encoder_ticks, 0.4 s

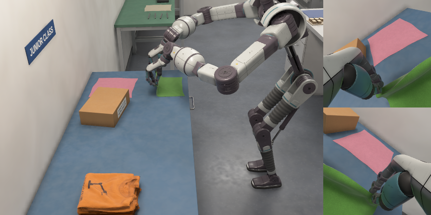R joints 96 41 -81 101 42 -70 62, 802 -110 889, 0 -1 -100, 100 5 0, 0, tips 21 47 153, 34 61 154, 5 60 154. L joints 87 41 -68 102 39 -75 57, 800 126 897, -1 0 -100, -100 2 1, 0, tips 20 -53 153, 31 -62 155, 6 -64 154. Torso joints 454. Base. Camera 682 2127 1892, 4 -86 -51, -100 -2 -4
3136,2513,1129,3199,2527,1255,2757,0,21,47,153,34,61,154,5,60,154,3040,2510,1270,3209,2495,1193,2698,0,20,-53,153,31,-62,155,6,-64,154,454,0,0,2048

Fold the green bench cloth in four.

3140,2527,1135,3234,2530,1234,2767,0,25,72,143,29,46,147,6,52,150,3053,2530,1272,3260,2509,1161,2717,1,24,-78,142,28,-43,146,7,-56,150,454,0,0,2048
